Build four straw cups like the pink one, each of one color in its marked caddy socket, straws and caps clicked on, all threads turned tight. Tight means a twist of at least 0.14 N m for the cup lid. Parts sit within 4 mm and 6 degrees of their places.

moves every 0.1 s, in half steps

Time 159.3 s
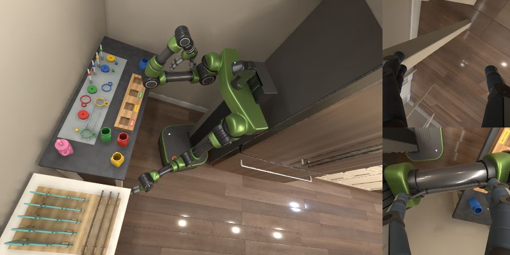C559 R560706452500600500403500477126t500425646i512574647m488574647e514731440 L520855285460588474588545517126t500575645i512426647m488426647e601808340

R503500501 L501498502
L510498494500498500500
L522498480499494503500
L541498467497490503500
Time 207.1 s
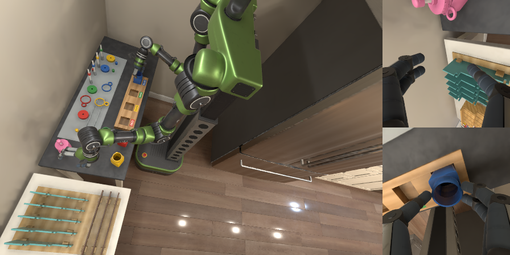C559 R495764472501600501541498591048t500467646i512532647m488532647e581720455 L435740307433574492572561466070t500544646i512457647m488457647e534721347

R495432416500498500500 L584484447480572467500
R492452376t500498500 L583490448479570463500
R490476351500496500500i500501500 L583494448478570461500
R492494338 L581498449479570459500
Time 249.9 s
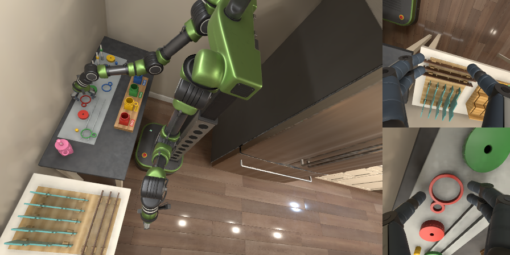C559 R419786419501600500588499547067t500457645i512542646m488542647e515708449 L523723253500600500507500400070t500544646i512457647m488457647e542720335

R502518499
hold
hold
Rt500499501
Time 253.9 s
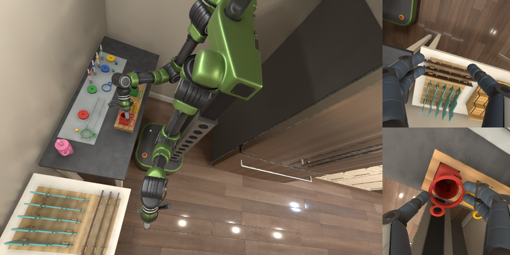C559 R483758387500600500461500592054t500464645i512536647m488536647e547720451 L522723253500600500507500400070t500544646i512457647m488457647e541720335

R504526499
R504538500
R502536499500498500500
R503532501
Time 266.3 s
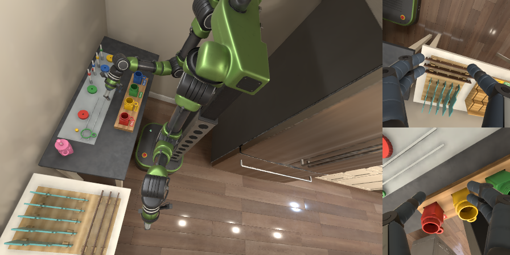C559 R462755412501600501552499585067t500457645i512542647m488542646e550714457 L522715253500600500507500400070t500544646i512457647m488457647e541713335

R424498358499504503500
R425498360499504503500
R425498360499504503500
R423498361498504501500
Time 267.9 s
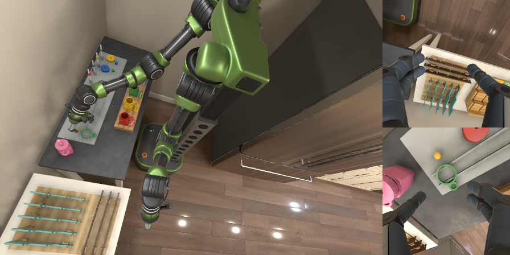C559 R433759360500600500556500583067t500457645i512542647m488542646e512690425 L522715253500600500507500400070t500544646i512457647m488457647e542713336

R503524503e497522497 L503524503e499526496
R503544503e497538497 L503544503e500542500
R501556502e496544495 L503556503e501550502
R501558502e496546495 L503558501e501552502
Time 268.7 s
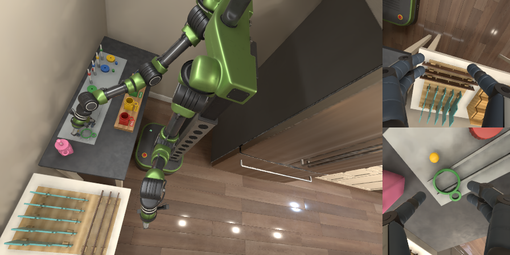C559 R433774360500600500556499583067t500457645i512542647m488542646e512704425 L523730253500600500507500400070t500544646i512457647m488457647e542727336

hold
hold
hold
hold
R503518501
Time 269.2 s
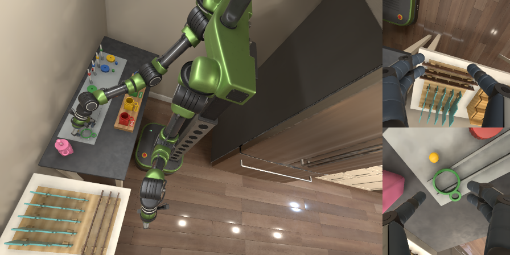C559 R433774360500600500556499583067t500457645i512542647m488542646e512705425 L523730253500600500507500400070t500544646i512457647m488457647e542728335

R503536501502502499500
R503552501
R501554502
R503548503
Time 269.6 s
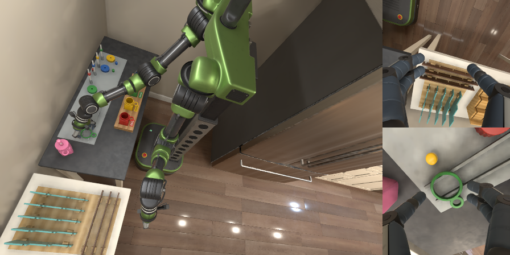C559 R433782360501600501557498582067t500457645i512542647m488542646e510702423 L523730253500600500507500400070t500544646i512457647m488457647e542728335

R501532504
R503518503
hold
hold
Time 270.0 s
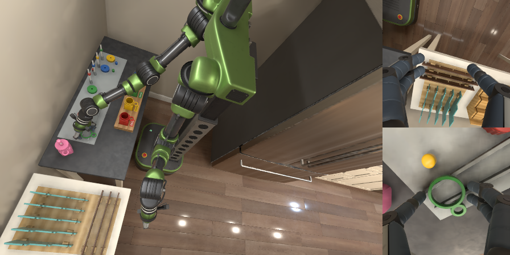C559 R433786360501600501557499582067t500457645i512542647m488542646e508700422 L523730253500600500507500400070t500544646i512457647m488457647e542728335

hold
Rt500504500i500496500m500496500
Rt500505500i500495500m500495500
Rt500505500i500495500m500495500
Rt500500501i500495500m500495500
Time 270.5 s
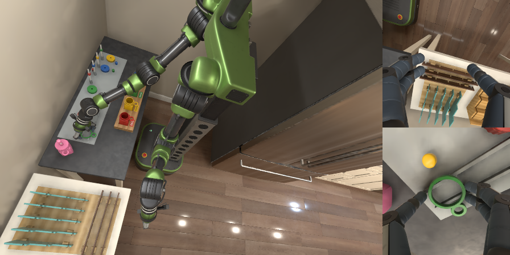C559 R433786360501600501557499582062t500459645i512537647m488538647e508700422 L523730253500600500507500400070t500544646i512457647m488457647e542728335

Ri500495500m500495500
Ri500495500
Ri500495500m500495500
Ri500495500m500495500 L501500502
Ri500495500
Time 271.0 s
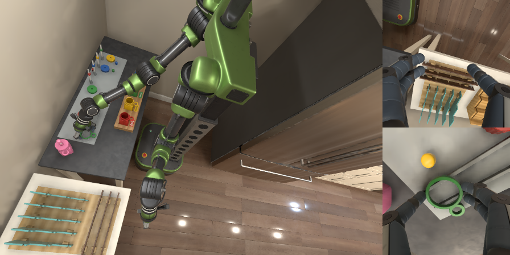C559 R433786360501600501557499582059t500458646i512531647m488536647e509701422 L523730253500600500507500400070t500544646i512457647m488457647e542728335

Ri500501500m500499500
Rt500504499i500498499m500497499
Rt500507499i500495499m500494499
Rt500509499i500492499m500492499
Ri500493499
Rt500510499i500493499m500491499
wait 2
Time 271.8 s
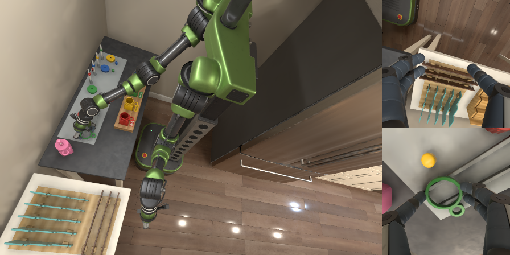C559 R433786360501600501558499582058t500458645i512530647m488536647e508700422 L523730253500600500507500400070t500544646i512457647m488457647e542728336

R501474504
R504446505
R510408515t500510499i500491498
R524388533
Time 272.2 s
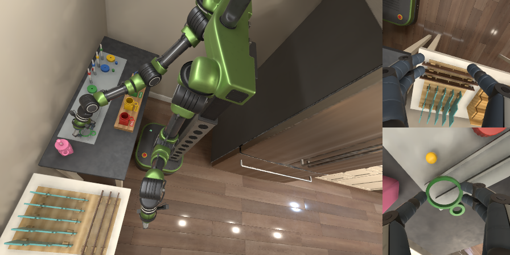C559 R434776361501600501557499582055t500460645i512531647m488533647e512705425 L522730253500600500507500400070t500544646i512457647m488457647e542728336

R544382562
R561394588
R576418610
R583440622
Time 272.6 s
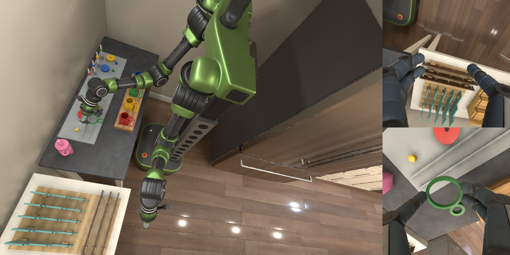C559 R442760374500600501557499582055t500460645i512531647m488533647e524716436 L523730253500600500507500400070t500544646i512457647m488457647e542728336

R588462631501502497500
R592476634
R592488635
R592496634
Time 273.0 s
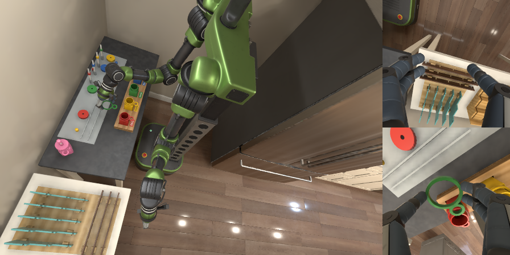C559 R460754400500600501558499582055t500460645i512531647m488533647e540726450 L523730253500600500507500400070t500544646i512457647m488457647e542728335

R592500634502502499500
R592500635
R592500635
R592500634
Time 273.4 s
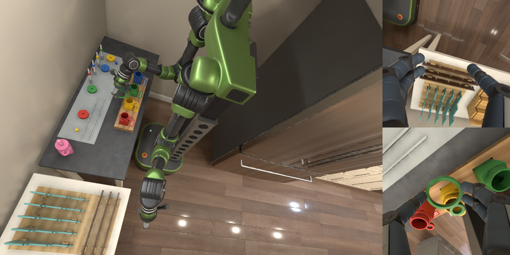C559 R476754423500600501559499581055t500460645i512531647m488533647e560729461 L523730253500600500507500400070t500544646i512457647m488457647e542728335

R588502629
R581504616504502499500
R564516591
R544526562
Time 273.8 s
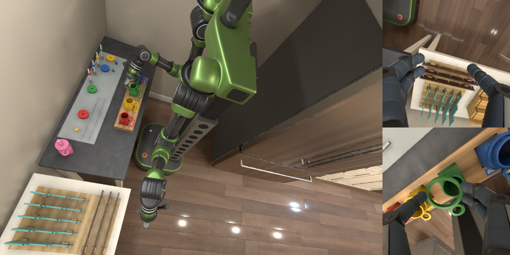C559 R489756442501600502559498581055t500460645i512531647m488533647e579728464 L523730253500600500507500400070t500544646i512457647m488457647e541728335

R525524535
hold
R502504506
hold
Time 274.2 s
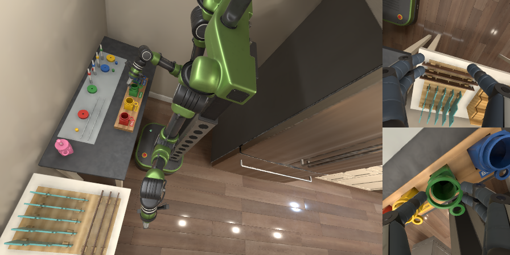C559 R491758445501600502559497581055t500460645i512531647m488533647e583727463 L523730253500600500507500400070t500544646i512457647m488457647e542728335

hold
R502514499499500496500
R503528497500502494500
R503538497500502494500
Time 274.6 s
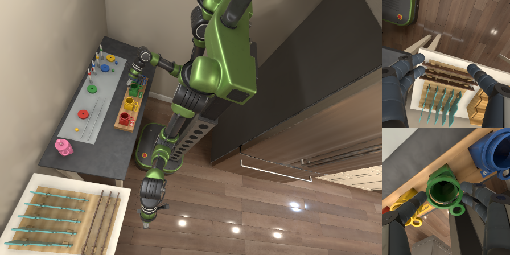C559 R491761445503600502560496580055t500460645i512531647m488533647e583728463 L523730253500600500507500400070t500544646i512457647m488457647e542728335

R503540497
R503536501
R503528501
hold
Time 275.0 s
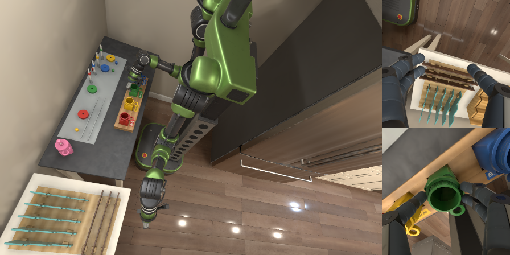C559 R491767444504600502560495580055t500460645i512531647m488533647e584727464 L523730253500600500507500400070t500544646i512457647m488457647e542728335

R503506501
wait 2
R501500502t500505500i500495499m500498500
Rt500501500i500500501m500500501
R501498502498500501500t500498500i500502500m500502500
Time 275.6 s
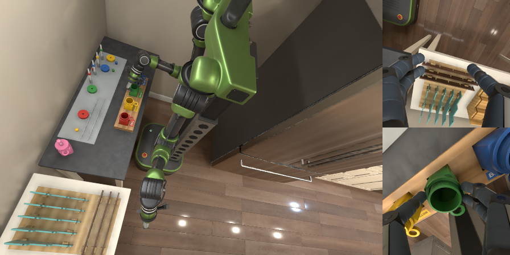C559 R491767444504600502560496580056t500459645i512532647m488533647e584727464 L523730253500600500507500400070t500544646i512457647m488457647e542728335

R503494501t500497500i500503500m500503500
R503474501t500496500i500503500m500504500
R497454497i500503500m500503500
R470442478500496500500t500501500i500507500m500505500
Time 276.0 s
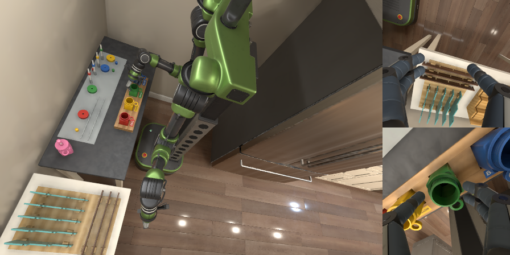C559 R491762444504600502560496580064t500455645i512535647m488537647e583727464 L523730253500600500507500400070t500544646i512457647m488457647e542728335

R441446455500490500500t500503500
R410464430500486500500
R391484414502484499500
R379494406500482500500
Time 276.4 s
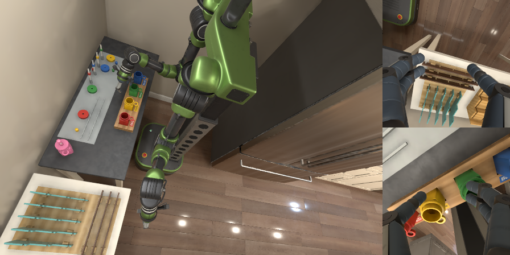C559 R477757434504600503554496584065t500458645i512540647m488540647e564730462 L523730253500600500507500400070t500544646i512457647m488457647e542728335

R378498404501482502500
R380498403499482503500
R380498403501482502500
R380500403499482503500
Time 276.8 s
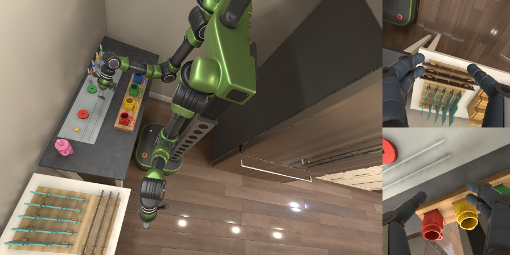C559 R452757414504600504543494590065t500458645i512540647m488540647e539726455 L522730253500600500507500400070t500544646i512457647m488457647e542728335

R379504406499482503500
R381516407499482503500
R385532410499482503500
R403558422499484503500
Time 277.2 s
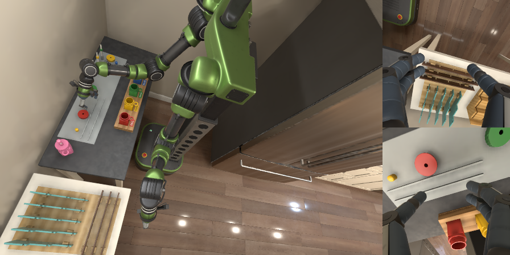C559 R431760397503600505532494594065t500458645i512540647m488540647e517715444 L522730253500600500507500400070t500544646i512457647m488457647e542728336

R423580440499488503500
R454584465
R476574484
R495548498
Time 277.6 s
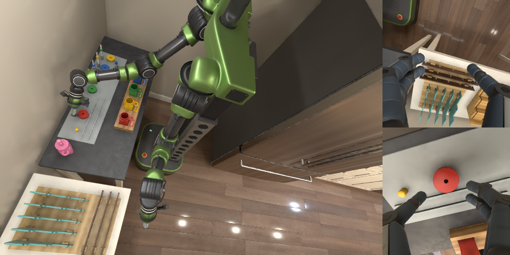C559 R422773390503600505528494596065t500458645i512540647m488540647e505705438 L522730253500600500507500400070t500544646i512457647m488457647e542728336

R501522502499500503500
hold
hold
hold
R500516504501500502500
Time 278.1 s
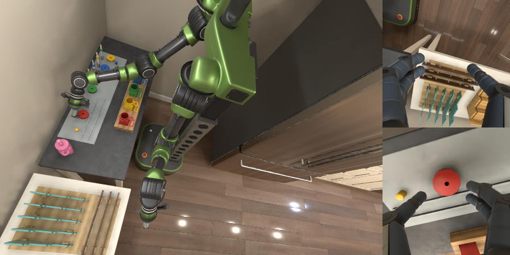C559 R422776390502600505528495596065t500458645i512540647m488540647e505705438 L523730253500600500507500400070t500544646i512457647m488457647e542728336

R499534509
R501548508
R500548506499500503500
R501540504
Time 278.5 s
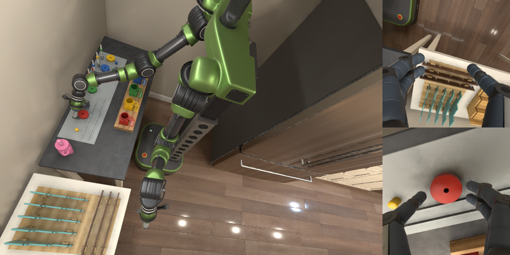C559 R422782391502600505528494596065t500458645i512540647m488540647e503703437 L522730253500600500507500400070t500544646i512457647m488457647e542728336

R503528503
R503514501
hold
R503500501
